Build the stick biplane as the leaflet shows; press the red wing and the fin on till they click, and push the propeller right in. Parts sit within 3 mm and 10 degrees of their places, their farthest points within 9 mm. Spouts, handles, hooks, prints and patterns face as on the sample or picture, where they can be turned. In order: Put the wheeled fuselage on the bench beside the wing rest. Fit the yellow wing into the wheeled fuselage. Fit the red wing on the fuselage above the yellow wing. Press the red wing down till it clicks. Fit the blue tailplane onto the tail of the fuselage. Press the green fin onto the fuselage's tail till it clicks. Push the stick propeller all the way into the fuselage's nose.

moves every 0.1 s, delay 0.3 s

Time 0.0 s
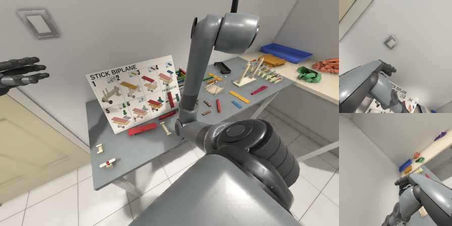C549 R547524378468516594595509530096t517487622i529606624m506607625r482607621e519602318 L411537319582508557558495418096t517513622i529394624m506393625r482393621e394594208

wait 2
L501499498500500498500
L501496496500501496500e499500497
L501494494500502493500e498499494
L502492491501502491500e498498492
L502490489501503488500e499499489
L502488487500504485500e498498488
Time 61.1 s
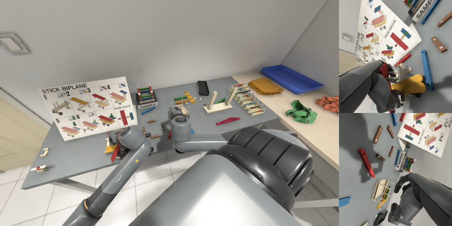C549 R517619352558548566421515559015t517524607i526568609m506544575r487540567e596591295 L435636315465592480565508424009t514472607i525437608m506455563r486457556e427614228

R503506490517507500500
R501507487517507500500
R497508484518505501500e487519489 Li499512495
R494508482518503502500e487521481
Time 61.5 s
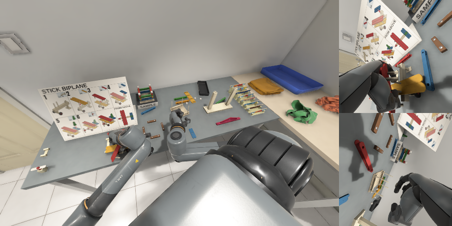C549 R520620349567531567429499571015t517524607i526568609m506544575r487540567e593596293 L435636315465592480565508424009t514472607i525437608m506455563r486457556e427614228

R490509479518501504500e486522474
R486511476518500505500e484522470
R481512474517497505500e482520469
R478513473516495506500e481518472
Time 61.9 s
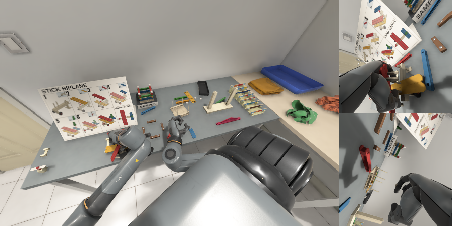C549 R518622342571515569435478572015t517524607i526568609m506544575r487540567e588604288 L435635314465592480565508424009t514472607i525437608m506455563r486457556e427614228

R474514472516494507500e479516480
R471514472515492507500e478514481
R468514471513490508500e477513487
R466515470512489508500e475512501
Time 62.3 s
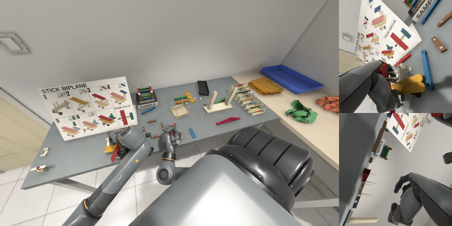C549 R511627332568505573435457563015t517524607i526568609m506544575r487540567e580613275 L435635315465592480565508424009t514472607i525437608m506455563r486457556e427614228

R463514471511488508500e472511508
R462513472509487509500
R460512473508486509500
R458511473508485508500
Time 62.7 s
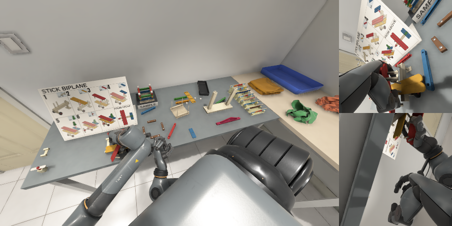C549 R495633318555495583434436540015t517524607i526568609m506544575r487540567e570619271 L435635315465592480565508424009t514472607i525437608m506455563r486457556e427614228

R458509474507485507500
R459508476506485506500
R461506478505485506500
R462504480504486506500
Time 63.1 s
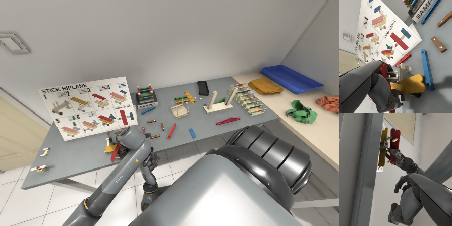C549 R477638306537489592437424517015t517524607i526568609m506544575r487540567e556623272 L435636315465592480565508424009t514472607i525437608m506455563r486457556e427614228

R464503483503487505500
R466502484503487504500
R467500485503487503500
R467499487503488503500
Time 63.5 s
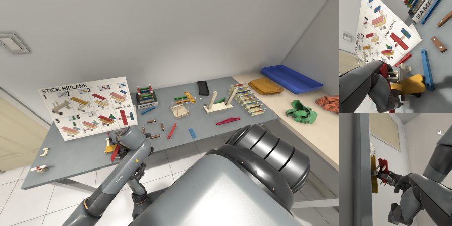C549 R460640296518484597442418498015t517524607i526568609m506544575r487540567e542624272 L435636315465592480565508424009t514472607i525437608m506455563r486457556e427614228

R470499489502490502500 Lt504486492i499512495
R475498490502491502500
R482498493501493501500e485497504
R488499496500495501500e489497505
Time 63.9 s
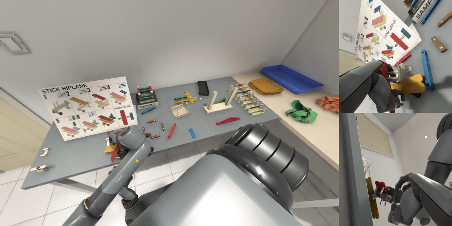C549 R447640290504480598448416485015t517524607i526568609m506544575r487540567e530624272 L435636315465592480565508424009t514472607i525437608m506455563r486457556e427614228

R494500499e494499503
hold
hold
hold
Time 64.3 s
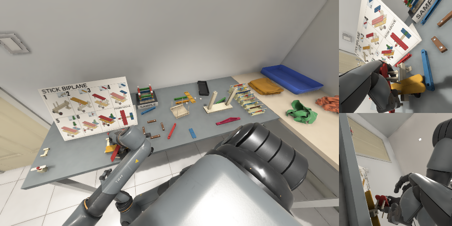C549 R438639287493478597452415478015t517524607i526568609m506544575r487540567e523622273 L435636314465592480565508424009t514471607i525437608m506455563r486457556e427614227

R500500500
Re494498508
Re490496513
Re490496513
R499500501t500504501i500497500e491497510
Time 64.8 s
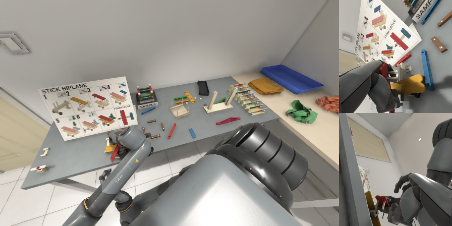C549 R437639287493478597452415478015t517524607i526568609m506544575r487540567e523622274 L435636315465592480565508424009t514471607i525437608m506455563r486457556e427614227

R497500504t500502500i500497499m500500499r500500499
R494499507500501501500t500501500i500499500m500501500r500500499
R490498511500501502500i500499500m500501500r500500499
R488498514500501502500t500502499i500497499m500500499e485494503
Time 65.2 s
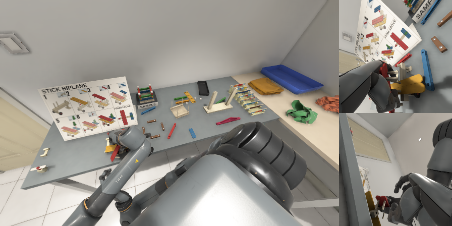C549 R437639287493478597452415478013t517526608i526567609m506544575r487540567e519621279 L435636315465592480565508424009t514471607i525437608m506455563r486457556e427614227

R489498516500501502500t500502500i500499500m500499500r500500501e485493507
R491497516i500498499r500500501e489495507
R495498514i500501501m500500501
R499498512
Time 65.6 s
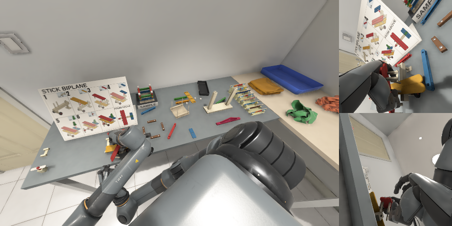C549 R433638292495478597454414478011t517527607i526564608m506544574r487540566e515619280 L435636315465592480565508424009t514471607i525437608m506455563r486457556e427614227

R500498508
R500499505
hold
R500500501
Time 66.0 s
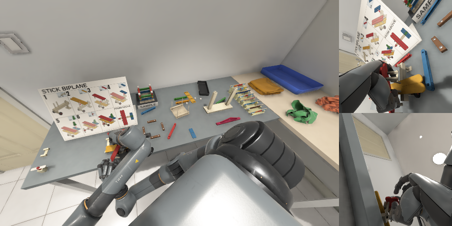C549 R431637298496478597454414478010t518528608i526565609m506544575r487540567e512618283 L435636315465592480565508424009t514471607i525437608m506455563r486457556e427614227

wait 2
R500501501t500504500i500495500
R499502501
Ri500495500
R500500501t500502500i500494500
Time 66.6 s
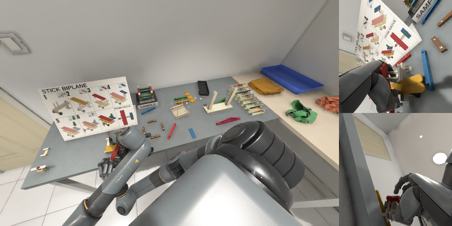C549 R431637299495478597454414478010t518528607i526565609m506544575r487540567e513618284 L435636314465592480565508424009t514471607i525437608m506455563r486457556e427614227

Ri500495500
Rt500502500i500494499
Rt500503500i500494499
Rt500504500
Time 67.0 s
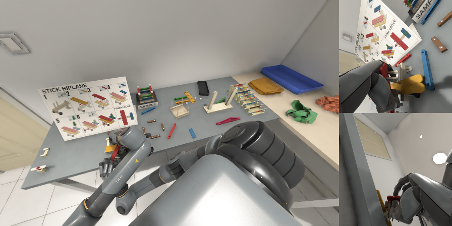C549 R431638299496478597454414478002t518532608i525558609m506544575r487540567e513618284 L435636315465592480565508424009t514471607i525437608m506455563r486457556e427614227

Rt500504500i500497500
Rt500501499i500498499
Rt501506497i500494496m500500497r500500498 Lt503489495i499509497
Rt501511494i499489493r500500497 L500501500t501496498i500503499
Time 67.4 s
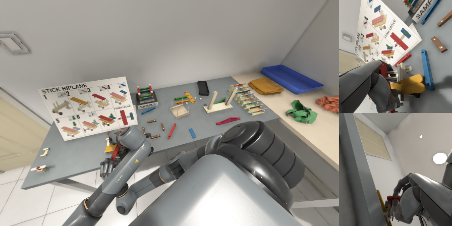C549 R431638299495478597454414478000t518535608i524552609m506544575r487540567e513618284 L435636315465592480565508424009t514471607i525437608m506455563r486457556e427614227

Rt502513493i499488491m500500497 Lt500501500i500499500
R500501500t502513493i499487491m500500497r500500497 L500500500t500502500
Rm500500497r500500497 Lt500503500i500498500
Rm500500497 Lt500503500i500497500
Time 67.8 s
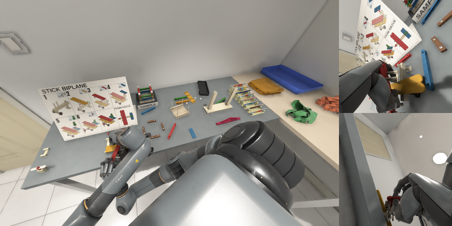C549 R431637299495478597454414478000t517536607i524551609m506544573r487540565e513618284 L435636314465592480565508424009t514471607i525436608m506455563r486457556e427614227

Rm500500497r500500497 Lt500506501i500494500m500500502r500501502
R500499500 L500499500t502512500i501489500m500500503r500501505
R500497500m500500497r500500497 L500497500t503511501m500501509r500501505
R500494500 L500494500t503506500m500500508r500501505
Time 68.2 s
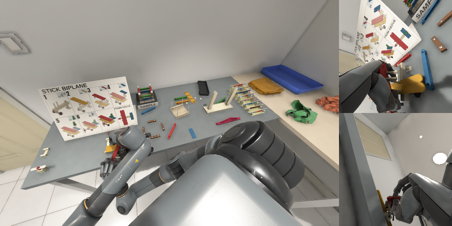C549 R431638299495478597454414478000t517537607i524551609m506544569r487540561e513618284 L435636314466592480565508424014t513475607i526434608m506455563r486457556e427614227

R500491499m500500497r500501498e506502502 L500491500m500500507r500501505
R500488500e508503502 L500488500i500499501m500500504r500501505
R500487500e508502504 L500487500
R500489500t503513494m500501499r500501499e505501505 L500489500
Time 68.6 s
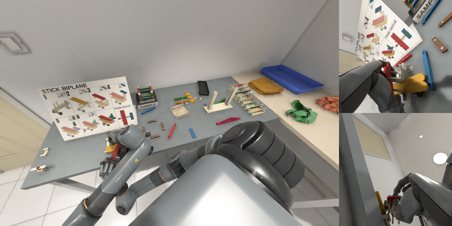C549 R431636299495478597454414478000t517537607i524551609m506544566r487540558e513618285 L435634314466592480565508424029t516485608i527424608m506456571r487459562e427614228

R500492500e503501504 L500491500
R500495501 L500495500
hold
hold
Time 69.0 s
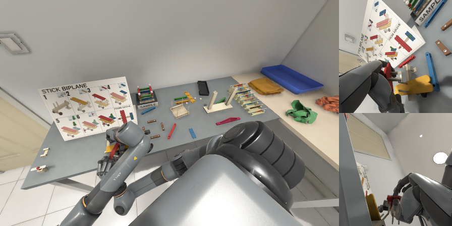C549 R431631299496478597454414479000t517537607i524551609m506545564r487542557e517618286 L435629314466592480565508424029t517485608i527423609m506456574r487460566e426613229

hold
Le489494504
Le475484508
Le468476512
Le467471513
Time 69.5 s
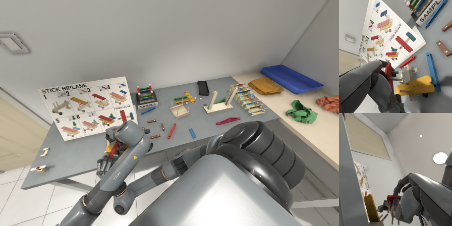C549 R431630299496478597454414478000t517537607i524551609m506545564r487542557e517618287 L435628314466592480565508424029t517485608i527423609m506456574r487460566e426612230

L500499500e470469514
Le473467514
Le475465515
L500500501500500499500e478462515
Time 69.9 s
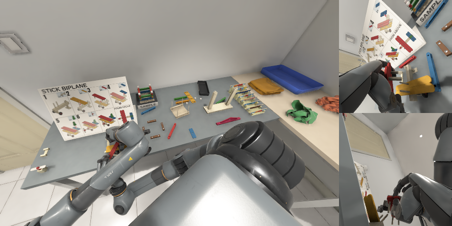C549 R431630299495478597454414478000t517537607i524551609m506545564r487542557e517618287 L435628314465592480565508424029t517485608i527423609m506456574r487460566e414603234

Le483466513
L500499500
hold
hold
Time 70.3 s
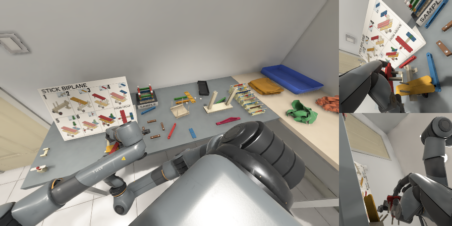C549 R431630299495478597454414478000t517537607i524551609m506545564r487542557e517618287 L435628314465592480564508424029t517485608i527423609m506456574r487460566e404588241

hold
L500500499501498499500
L501499498503495499500
L501498497506491498500
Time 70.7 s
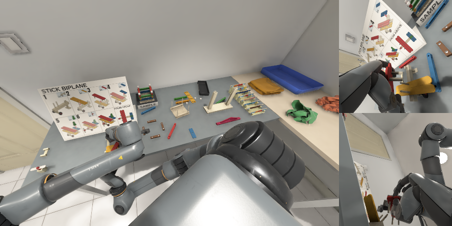C549 R431630299495478597454414478000t517537607i524551609m506545564r487542557e517618287 L435628314466592480565508424029t517485608i527423609m506456574r487460566e402584242

L502497496508488495500
L503497496507488492500e501508493
L503498495506489490500
L503498495504492487500
